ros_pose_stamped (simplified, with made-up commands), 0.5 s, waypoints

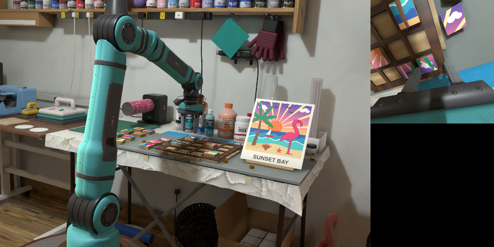R 630 227 78, 0 0 -100, -32 95 0, 58. Camera -438 -1140 440, 60 78 -19, 80 -60 5
pose: {position: {x: 0.6303, y: 0.2270, z: 0.0777}, orientation: {x: -0.162, y: 0.987, z: -0.001, w: 0.001}}
gripper: {position: 0.0578}

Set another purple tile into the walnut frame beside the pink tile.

pose: {position: {x: 0.5790, y: 0.3708, z: 0.0800}, orientation: {x: 0.271, y: 0.963, z: 0.000, w: 0.001}}
